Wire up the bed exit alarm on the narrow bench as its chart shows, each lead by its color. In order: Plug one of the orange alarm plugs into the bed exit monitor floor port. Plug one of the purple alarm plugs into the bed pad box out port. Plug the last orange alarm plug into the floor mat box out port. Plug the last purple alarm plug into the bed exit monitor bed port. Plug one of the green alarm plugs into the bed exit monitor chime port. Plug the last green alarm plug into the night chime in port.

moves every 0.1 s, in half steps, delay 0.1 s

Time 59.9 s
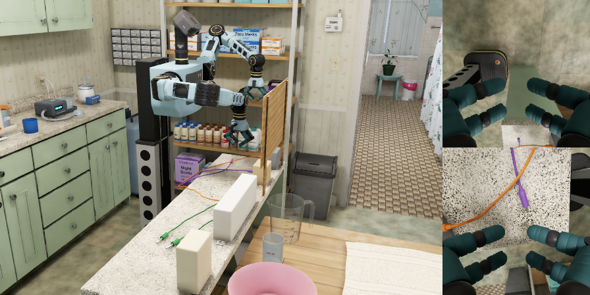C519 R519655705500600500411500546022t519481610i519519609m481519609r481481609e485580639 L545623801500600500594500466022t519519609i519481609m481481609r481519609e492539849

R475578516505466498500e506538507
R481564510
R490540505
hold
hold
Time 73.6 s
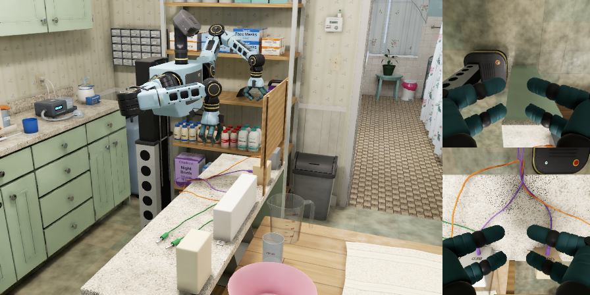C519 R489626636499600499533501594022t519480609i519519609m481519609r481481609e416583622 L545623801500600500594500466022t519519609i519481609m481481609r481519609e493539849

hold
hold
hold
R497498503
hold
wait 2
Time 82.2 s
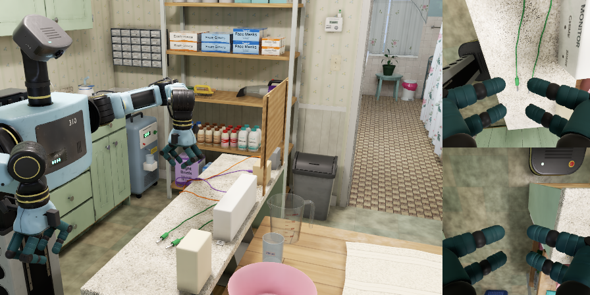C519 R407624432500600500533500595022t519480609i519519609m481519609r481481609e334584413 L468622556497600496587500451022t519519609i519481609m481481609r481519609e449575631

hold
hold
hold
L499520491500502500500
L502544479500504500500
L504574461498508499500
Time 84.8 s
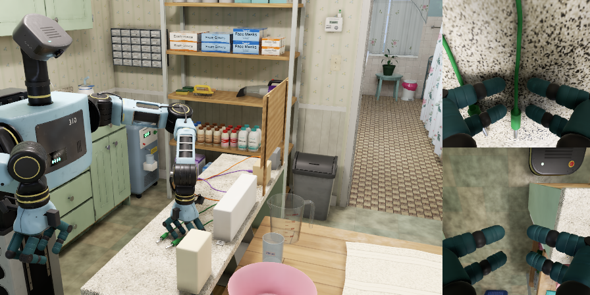C519 R407624432500600500533500595022t519480609i519519609m481519609r481481609e334583413 L471673531497600495581500441022t519519609i519481609m481481609r481519609e461594606

hold
Lt500496501i500504501m500505500r500495500
hold
Lt500496501
Lt500496501i500504501m500505500r500495500
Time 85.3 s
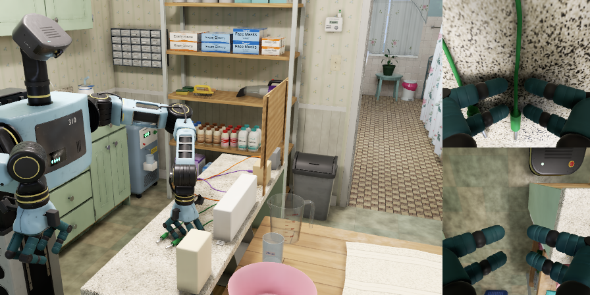C519 R407624432500600500533500595022t519480609i519519609m481519609r481481609e334583413 L471673531497600495581499441015t519515608i519484608m481484609r481515609e461594605

Lt500496501i500504501m500505500r500495500
Lt500496501i500504501m500505500r500495500
Lt500496501i500504501m500505500r500495500
Lt500496501i500504501m500505500r500495500
Lt500496501i500504501m500501500r500499500
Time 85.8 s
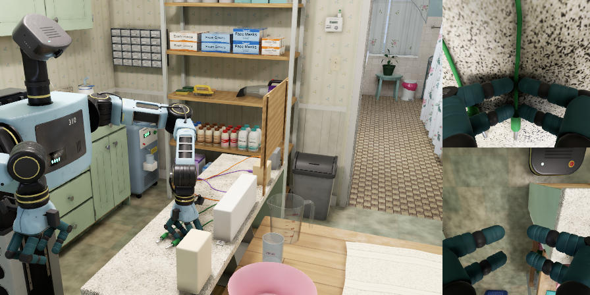C519 R407624432500600500533500595022t519480609i519519609m481519609r481481609e334583413 L471673531497600495581499441003t519509608i519490608m481491609r481509609e461594605

Lt500496501i500504501m500499500r500501500
Lt500496501i500504501
Lt500495500i500504500
Lt500499500i500503500
Lt500494495i500509493m500510493r500490493
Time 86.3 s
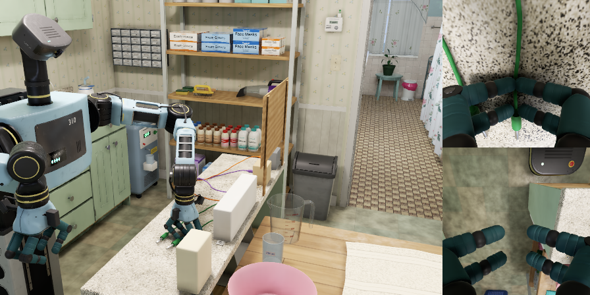C519 R407624432500600500533500595022t519480609i519519609m481519609r481481609e334583413 L471673531497600495581499441000t519505610i519492609m481490610r481510610e461594606

Lt500489490i500517485m500518485r500482485
Lt500486486i500521479m500521479r500479479
Lt500488490i500518484m500517485r500484485
L497496503t500489490i500516485m500515486r500486487
L494488504r500485487
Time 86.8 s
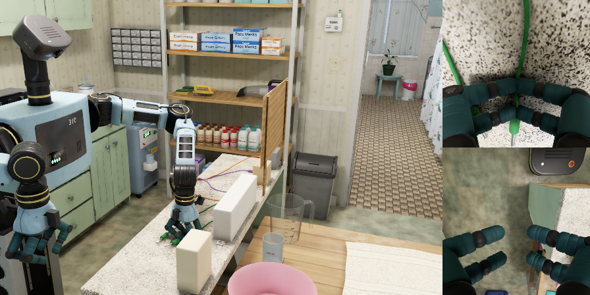C519 R407624432500600500533500595022t519480609i519519609m481519609r481481609e334583413 L471674531497600495581500441000t519505608i519494608m481494607r481506607e461594606

L494478504i500517484m500516485r500485486
L494468504t500489491i500516486m500515487r500486488
L495464502t500492493i500513490m500511491r500489491
L495464502t500493495i500510493m500509494r500492494
L497472501t500495496i500508494m500506495r500494495
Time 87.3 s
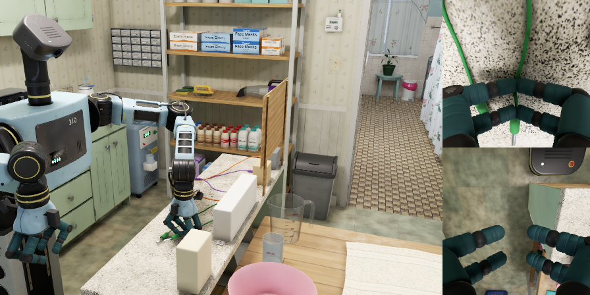C519 R407624432500600500533500595022t519480609i519519609m481519609r481481609e334583413 L470669531497600495581499441000t519505608i519494608m481494608r481506607e461593607

Lt500494496i500509494m500507495r500493495
Li500510493m500508494
Lt500493495i500510492m500509493r500492494
Lr500491493
hold
L498490506500494500500
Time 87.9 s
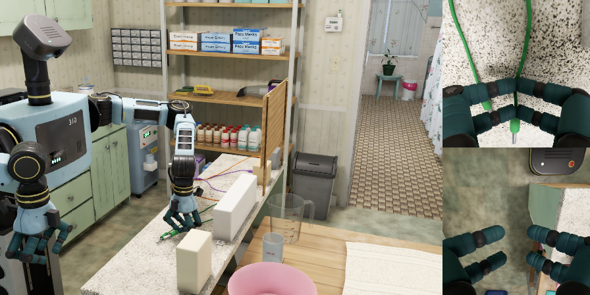C519 R407624432500600500533500595022t519480609i519519609m481519609r481481609e334583413 L470666531497600495581500441000t519505609i519493609m481493608r481506608e461591607

L499470513500480500500
L501454524500462500500
L503450536503442499500
L505454543503428499500t500491493i500513489m500511490r500489491
L505464547504420500500t500490492i500514488m500513489r500488490e489480534
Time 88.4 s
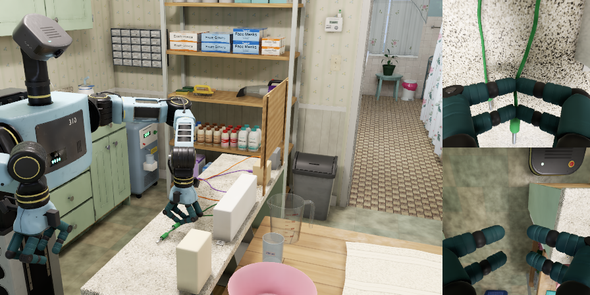C519 R407624432500600500533500595022t519480609i519519609m481519609r481481609e334583413 L471659535499600495592499460000t519505609i519493609m481493608r481506608e460589611

L505474549506418500500i500515487r500487489e487480538
L504482551506416500500t500490491m500514487r500487488
L504488551506416500500t500489491i500516486r500486488
L504492551506414502500i500516485m500515486r500486487
L504496551506414502500t500489490r500485487
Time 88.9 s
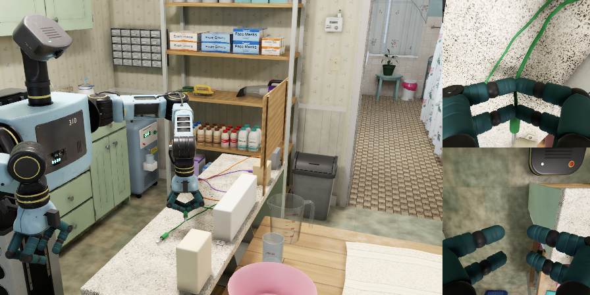C519 R407624432500600500533500595022t519480609i519519609m481519609r481481609e334584413 L472655545501600498599499517000t519505609i519494609m481493608r481506608e457586619

L503498553507414505500i500517484m500516485r500485486
L506500552507416505500t500488490
L506502552507416505500t500488489i500518483m500517484r500484485
L507506554505416504500i500518482r500484484
L509510555505414504500t500487488m500517483r500483484
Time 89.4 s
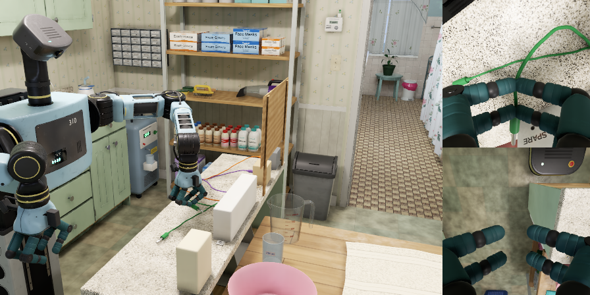C519 R407624432500600500533500595022t519480609i519519609m481519609r481481609e334584413 L473655555498600502572500569000t519505609i519494609m481493608r481506608e453586626

L511522554502422505500i500519481m500518483r500483483
L519538550503436503500m500518482e482508523
L525548540503456503500t500486487i500519480m500518481r500482482e491510512
L528546526t500487488i500519481m500518483r500483483e501510498
L525534512500488500500t500486487i500519480m500518481r500482482e505506493
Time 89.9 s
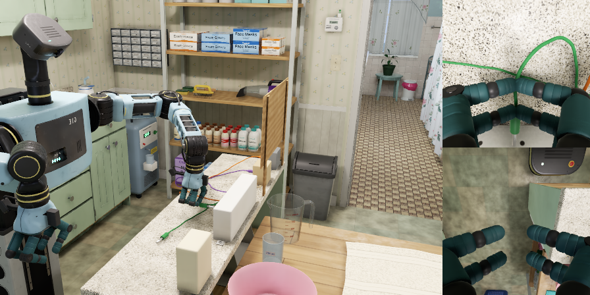C519 R407624432500600500533500595022t519480609i519519609m481519609r481481609e334583413 L477661564494600502533500594000t519505609i519494608m481494608r481506608e449588631

L516518504t500486486i500520478m500519480r500481480
Lt500487487i500519480m500518482r500483482
Lt500489491i500516486m500515487r500486487
Lt500491494i500512490m500511491r500489491
Lt500493495i500510492m500509493r500491493
